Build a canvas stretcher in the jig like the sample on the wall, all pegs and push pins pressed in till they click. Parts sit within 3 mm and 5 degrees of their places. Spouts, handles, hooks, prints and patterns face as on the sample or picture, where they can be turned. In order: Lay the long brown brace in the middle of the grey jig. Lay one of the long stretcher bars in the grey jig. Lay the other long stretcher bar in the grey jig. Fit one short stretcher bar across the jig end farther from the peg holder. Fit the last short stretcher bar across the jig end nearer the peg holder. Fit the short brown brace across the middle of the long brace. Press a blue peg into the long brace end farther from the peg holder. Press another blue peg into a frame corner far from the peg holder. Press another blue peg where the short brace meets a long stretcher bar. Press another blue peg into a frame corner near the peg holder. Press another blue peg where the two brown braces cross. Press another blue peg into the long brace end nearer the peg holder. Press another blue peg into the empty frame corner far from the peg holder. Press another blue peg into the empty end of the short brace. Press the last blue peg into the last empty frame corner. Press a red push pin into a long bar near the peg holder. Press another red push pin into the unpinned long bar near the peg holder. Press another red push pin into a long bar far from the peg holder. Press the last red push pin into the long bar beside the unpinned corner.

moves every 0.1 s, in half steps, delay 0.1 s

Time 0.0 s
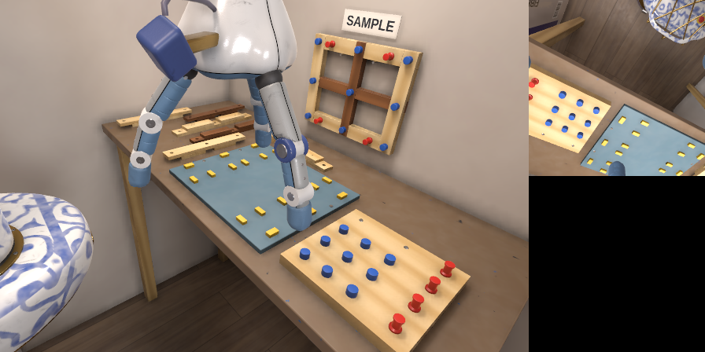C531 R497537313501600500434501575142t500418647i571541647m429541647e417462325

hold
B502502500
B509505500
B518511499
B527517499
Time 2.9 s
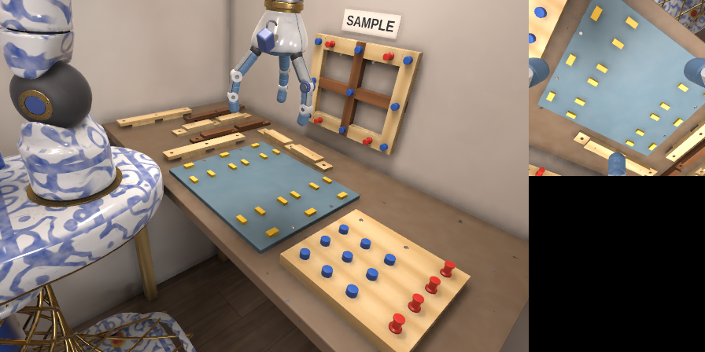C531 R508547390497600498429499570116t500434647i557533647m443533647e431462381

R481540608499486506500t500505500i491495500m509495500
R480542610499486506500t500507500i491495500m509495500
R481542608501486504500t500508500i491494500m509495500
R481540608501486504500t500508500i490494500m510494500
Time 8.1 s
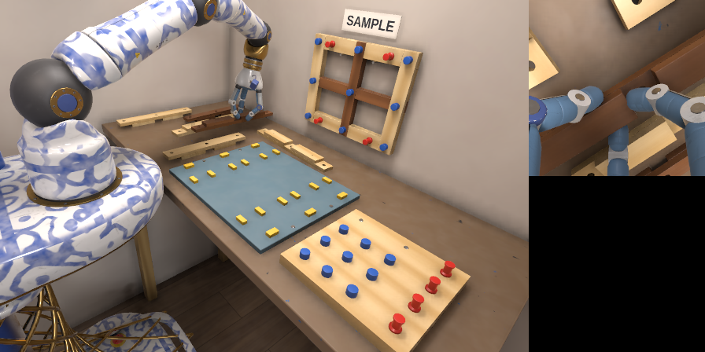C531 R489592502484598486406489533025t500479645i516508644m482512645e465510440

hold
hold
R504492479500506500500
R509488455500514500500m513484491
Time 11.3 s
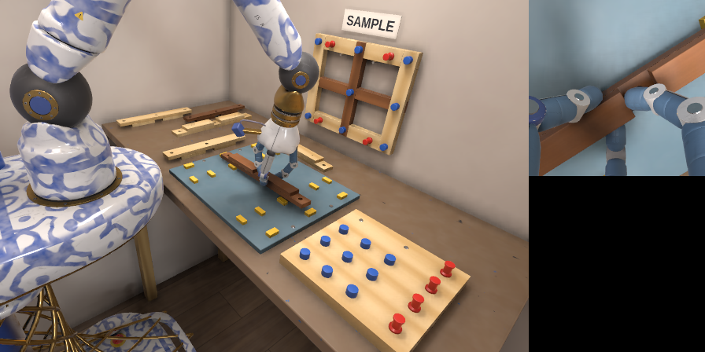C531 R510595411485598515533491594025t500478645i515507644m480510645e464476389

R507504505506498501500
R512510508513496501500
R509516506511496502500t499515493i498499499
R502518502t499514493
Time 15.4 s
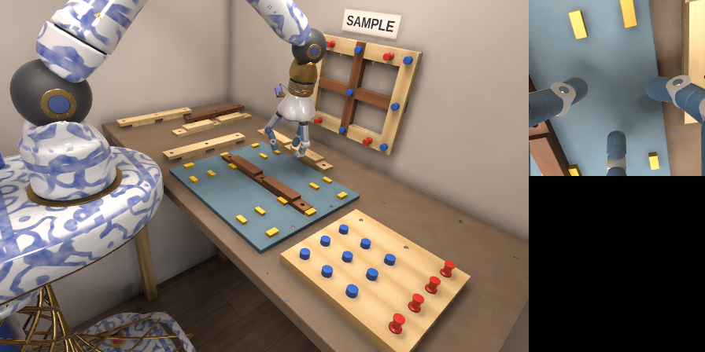C531 R524590440494599509600506495055t500464647i531518647m469518646e463482411

R514500528497538507500
R512500526497538505500
R513500526499540506500
R514500528499540506500
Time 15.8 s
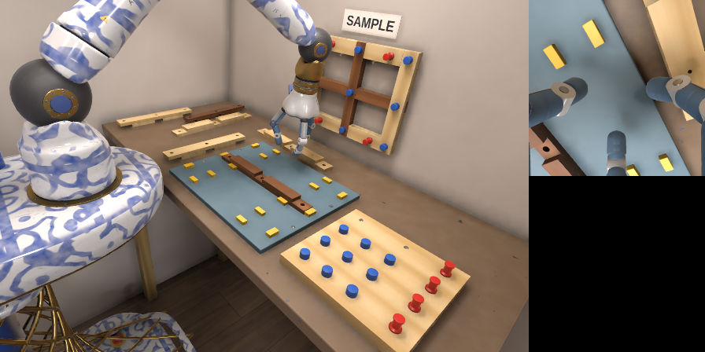C531 R526590445492599508594511467055t500464647i531518647m469518646e465486416

R514500528499538506500
R514500530499538506500
R515500532500538508500
R517500533501538506500
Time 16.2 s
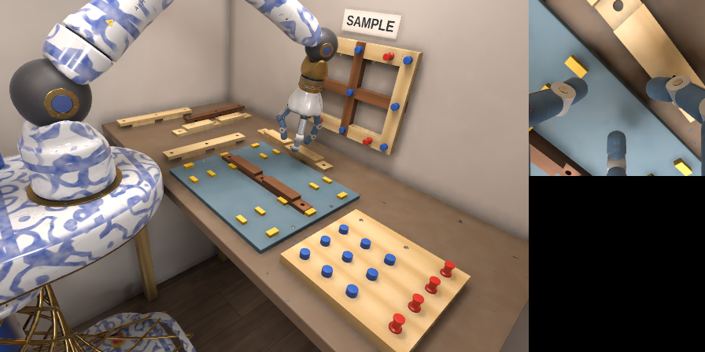C531 R529590451489599511580515442055t500464647i531518647m469518646e467490420

R518504537501538506500
R518510539503536505500
R518522537503524504500
R515532532
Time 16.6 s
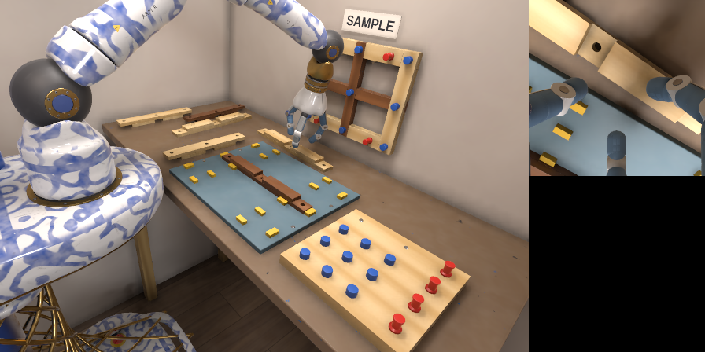C531 R533591459488598515562519424055t500464647i531518647m469518646e470496424

R508526521500502500500
hold
hold
hold
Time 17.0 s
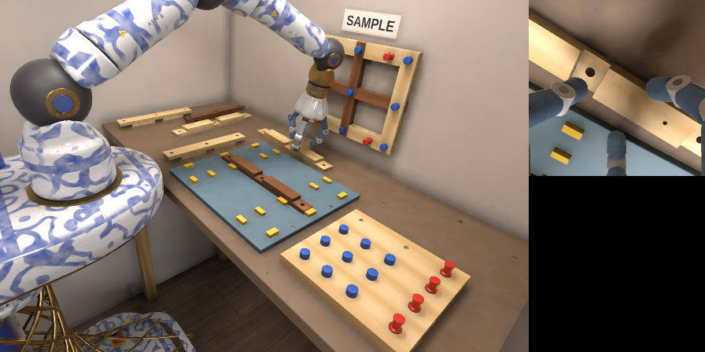C531 R534595463488598515560519422055t500464647i531518647m469518646e472501426

R502516502
R505532503
R503536504
R500528502
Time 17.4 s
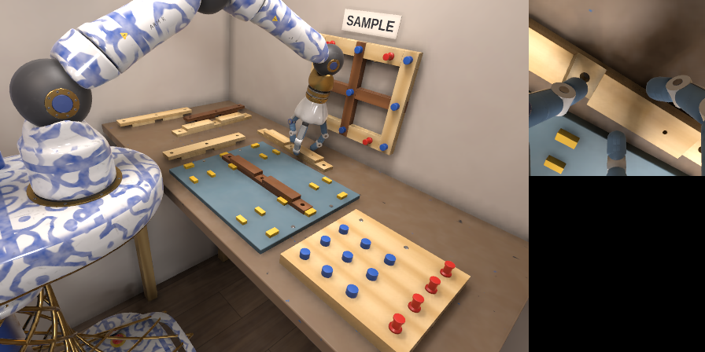C531 R535600463488598515560519423055t500464647i531518647m469518646e473503427

hold
R500504500
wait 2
Rt500506500i496498500m505498500
Rt500512500i491495500m510495500
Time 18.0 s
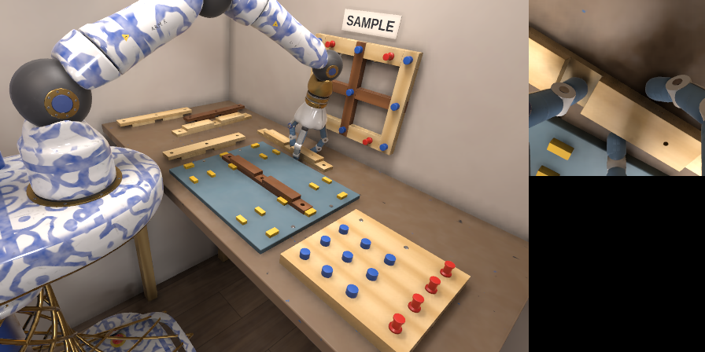C531 R535602463488598515560519423055t500465647i531517646m469518646e474505427

Rt500512500i490495500m510494500
Rt500501499i496498500m503498500
Rt500506497i496498498m506497497
Rt500512494i488494494m514493493
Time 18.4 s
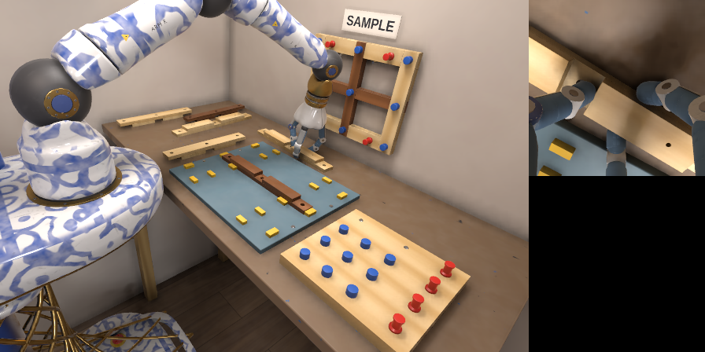C531 R535602464488598515560520423041t500471647i524513646m475514647e474505427

Rt500517493i483491491m519490490
Rt500514494
Rt500510496m518493492
R500500500i483494493
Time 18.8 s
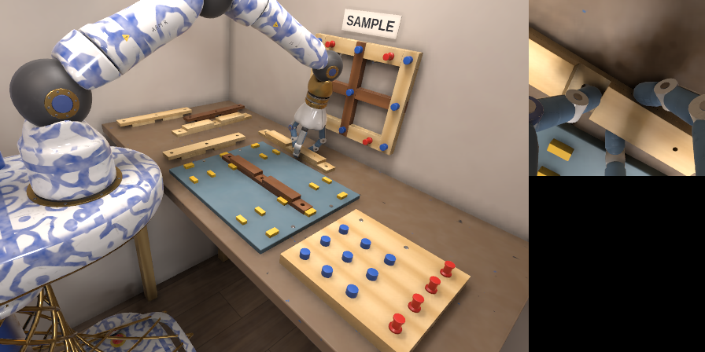C531 R535602463488598515560519423033t500478644i523511645m477512645e474505427

Rt500508497
Rm519494492
hold
R500488500
R500470500i482495492
R500454500
R500448500e487482499
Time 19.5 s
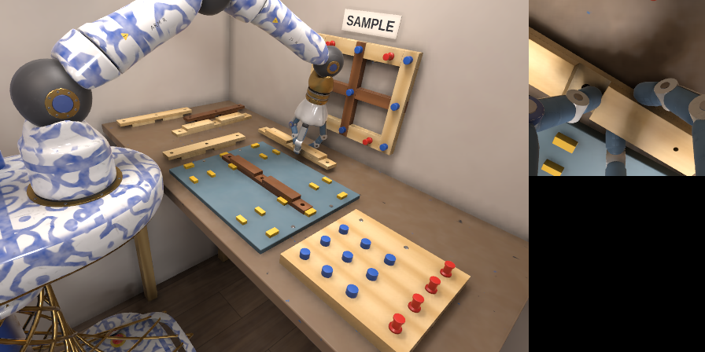C531 R535598463488598515560519423033t500478644i523511645m477512645e474504427

R500458500i482496492m520495492e490486500
hold
R500494500
Ri481496492
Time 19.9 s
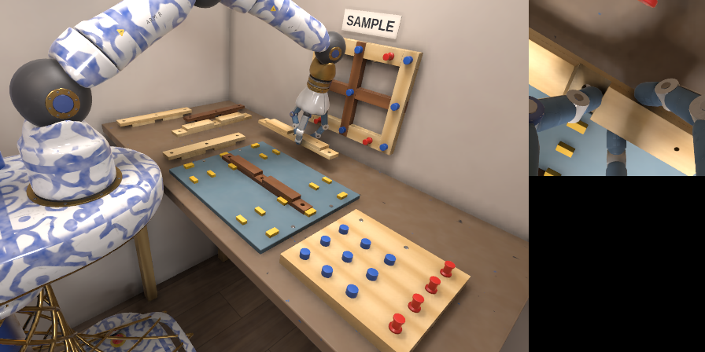C531 R535592463488598515560519423033t500478644i523512645m477513645e472500427

Rt500507498i480496492
R500498490t500506498
R499494474
R496492450500498502500m521495491
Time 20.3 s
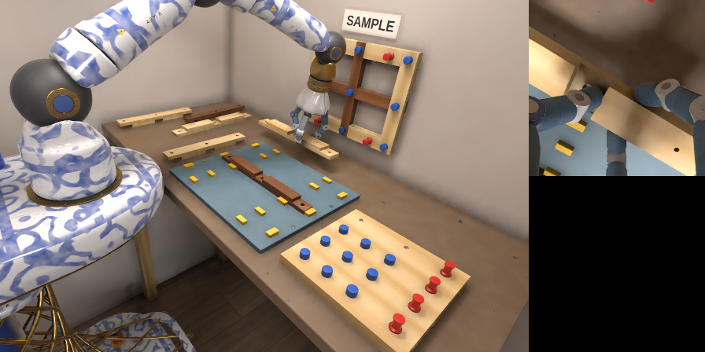C531 R535592462488598515560519423033t500478645i523512645m477513645e471500426

R493494428
R494494411500498502500i479496492
R492496404500498502500
R492500404500496502500t500505498i479496491
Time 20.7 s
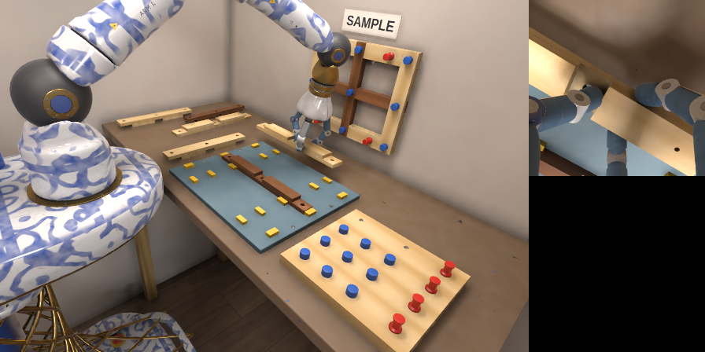C531 R533590447487598515561520424033t500479645i523512645m477513645e471494420

R494508409
R494518430
R495528458
R498526482
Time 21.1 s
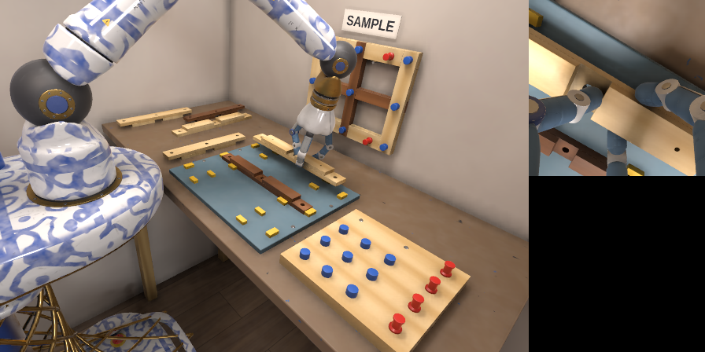C531 R532593430486598516562521424033t500479645i523512645m477513645e471490413

R501514494t500504498i478496491
hold
Ri478497491m521495491
hold
R500504502i479497491m521496491
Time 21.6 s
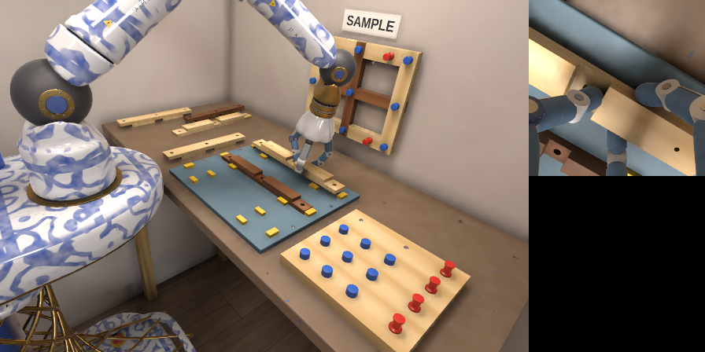C531 R532596429486598515562521424033t500478644i523513645m477513645e473491413

R500510502500498500500t500503499
R501514504
R500516502
R500512500m522496491
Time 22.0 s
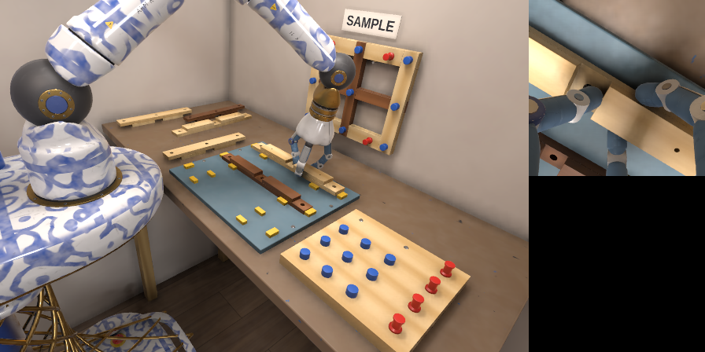C531 R532598429486598515563520425034t500478645i523513645m477513645e473492413

Ri479498491
Rt500503499m521496491
Ri479498492
Rt500502499m522496491
Rt500501499i490498496m511497496
R500502502t500501500i499500500m501500500
Rt500499500i501500500m499500500
Rt500498500i501501500m499501500
Rt500497500i501501500m499501500
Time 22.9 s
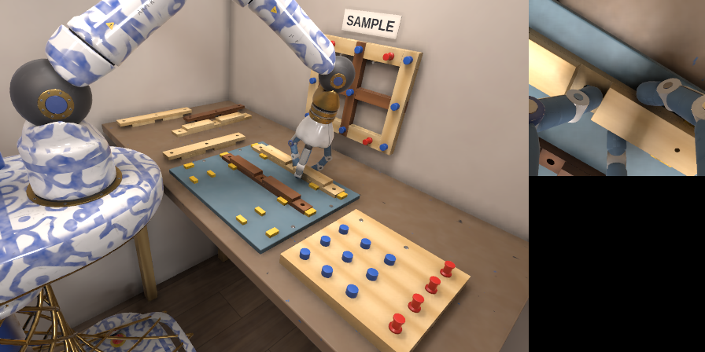C531 R532599429486598515563521425037t500477644i525513645m475514645e474492413

Rt500496501i502502500m499502500
R500500500t500489502i506504501m494504501
Rt500486502i506504501m493505501
Ri506504502m492505501
Rt500496501i506504502m493504501
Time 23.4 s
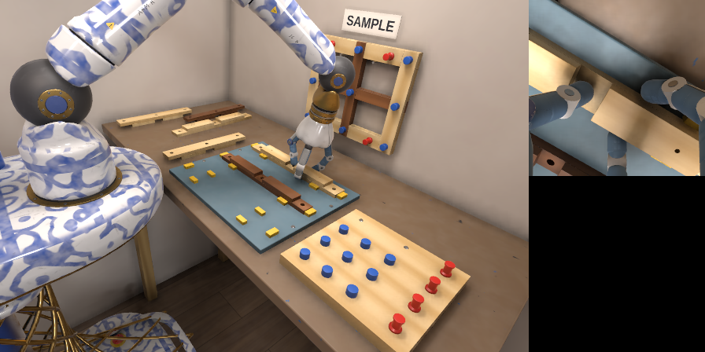C531 R532599430486598515563521425050t500467646i528516645m471517646e474492413

Rt500500501i506505502m494504501
Ri506505502m495503501
R500500500t500501500i506505502
Ri507505502
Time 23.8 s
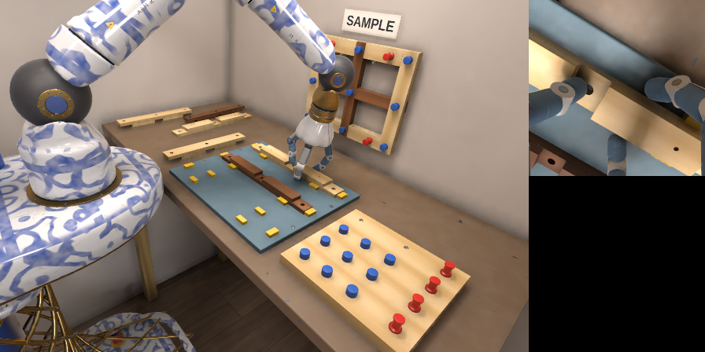C531 R532599430486598515563520425058t500464647i531517646m465520646e474492413

R500500500m499501500
Ri506505501m501499500
Rm504498500
Rm505497500
hold
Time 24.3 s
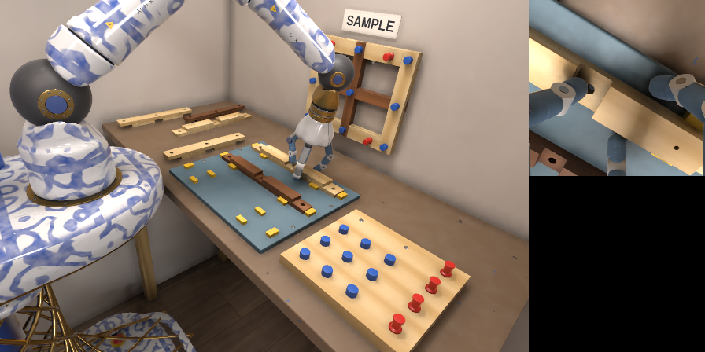C531 R532599430486598515563520425060t500464647i534519647m466520647e474492413

R498484502
R493454507498498500500
R473444526497494496500i498499500
R443462553499490494500i495496499
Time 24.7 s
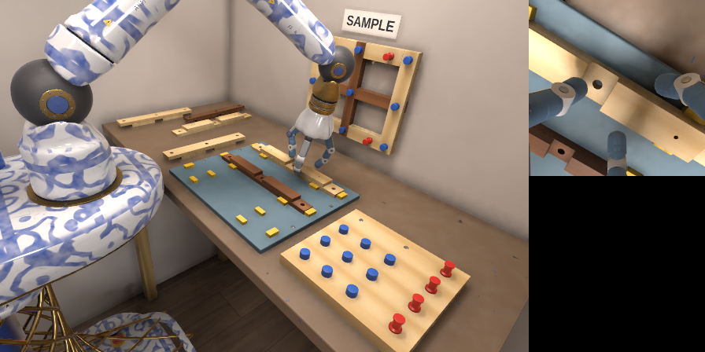C531 R531593431486598514564520425061t500464647i537522648m468518647e472490413

R421484573498486492500i495496499
R417496581496482491500
R413500583496480489500
R413500583498480488500
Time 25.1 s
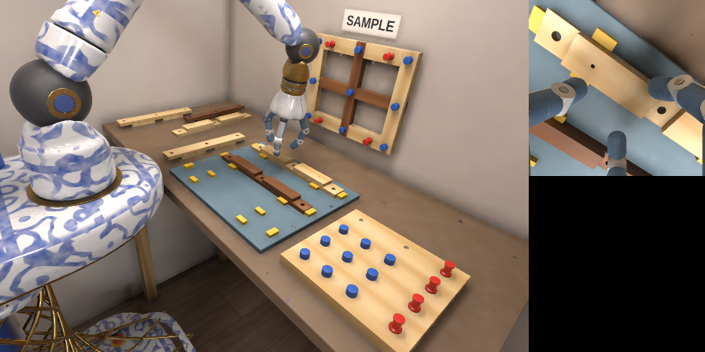C531 R516590446492599511573514433057t500464647i532519647m468518647e459482417

R415498583500480488500
R417498581500478488500
R415500583499478486500
R415500583499478486500
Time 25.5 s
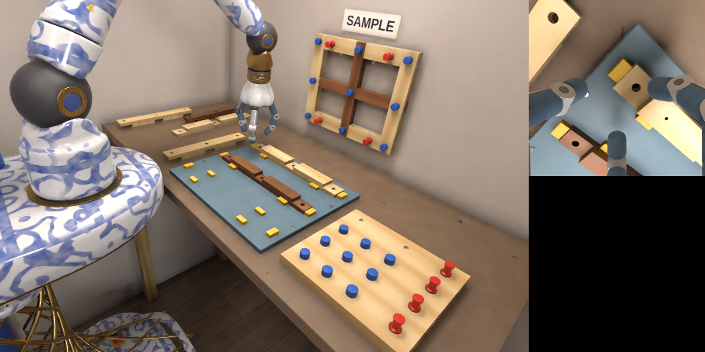C531 R498590463499600510583506444057t500464647i532518647m468518647e446478421

R415500581500478488500
R415500581500478488500
R417500581501480487500
R415500583501482487500e441508529
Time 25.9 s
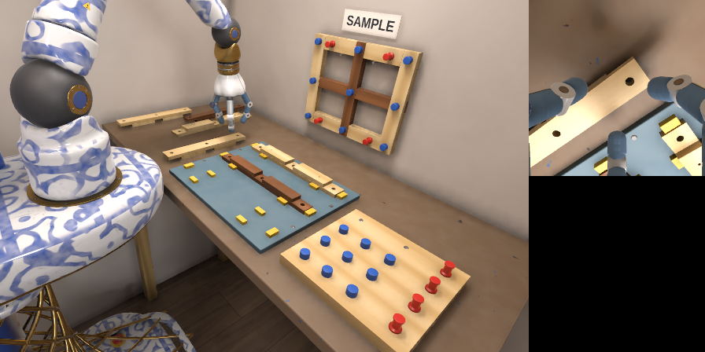C531 R480590480508599510591497458056t500464647i532518647m468518647e434477426

R415502583502482489500e441514531
R415504581502484491500e445518532
R429514570503488493500
R449530549
